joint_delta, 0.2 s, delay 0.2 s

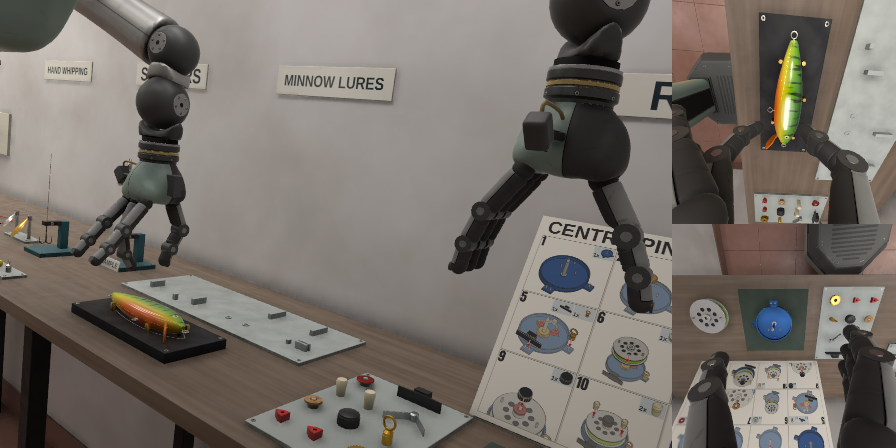R joints -16 107 3 122 -70 7 36, 374 -453 239, 0 0 -100, 0 100 0, 126, tips 0 -75 145, 23 74 147, 0 74 147, -23 74 147. L joints 92 31 -117 117 -66 -10 -12, 417 138 122, 1 0 -100, 100 -8 1, 40, tips 0 27 146, 23 -103 129, 0 -31 149, -23 -100 131. Torso joints 818. Base. Camera -149 -572 324, 83 55 -13, 56 -82 13

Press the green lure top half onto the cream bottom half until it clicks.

R496502501499503500500500 L539512515563472523551487t500497499i500500501m500509498r500497497 B500500500
